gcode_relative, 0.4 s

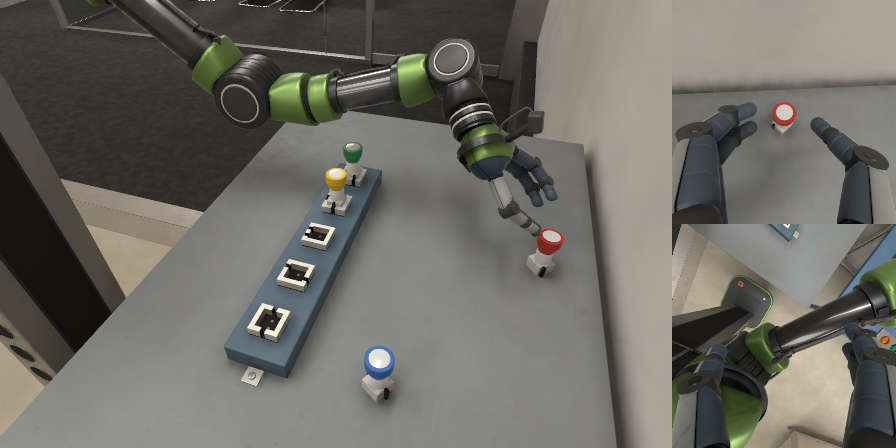R 219 -248 1426, 11 -1 -99, 61 -79 8, 126, tips 0 -75 146, 12 74 147, -12 74 147. L 858 162 968, 74 -13 -66, -17 -99 0, 59, tips 0 39 146, 12 -38 147, -12 -37 147. Base. Camera 752 -384 1376, -26 70 -66, 94 33 -3

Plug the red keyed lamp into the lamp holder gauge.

T2 G91 G1 X18.9 Y-4.2 Z-29.6 A0.0 B0.6 C-0.1 S44.2
T2 M100 (thumb) 0.0 -5.7 0.0
T2 M100 (index) 0.0 5.4 0.0
T2 M100 (middle) 0.0 5.4 0.0
